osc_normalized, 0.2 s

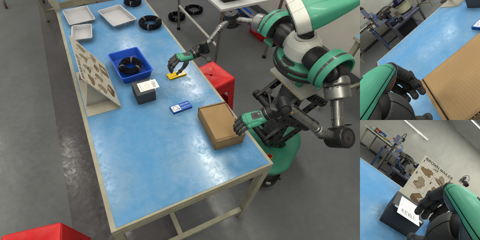R 644 -294 888, 58 4 -82, 81 3 58, 31, tips 15 24 124, 21 70 125, 4 70 125, -12 70 122, -27 73 109. L 519 212 890, 14 -14 -98, -95 26 -17, 31, tips 14 -24 125, 21 -70 126, 4 -70 125, -13 -70 122, -27 -72 109. Base. Camera 1086 756 1794, -27 -59 -76, -92 40 1

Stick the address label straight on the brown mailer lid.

[0.065, -0.080, -0.005, -0.012, -0.131, -0.050, 0.35, 0.000, 0.000, 0.000, 0.000, 0.000, 0.000, 0.000, 0.000, 0.000, 0.000, 0.000, 0.000, 0.000, 0.000, 0.000, 0.000, 0.000, 0.000, 0.000, 0.000, 0.000, 0.36, 0.000, 0.000, 0.000, 0.000, 0.000, 0.000, 0.000, 0.000, 0.000, 0.000, 0.000, 0.000, 0.000, 0.000, 0.000, 0.000, 0.000, 0.000]
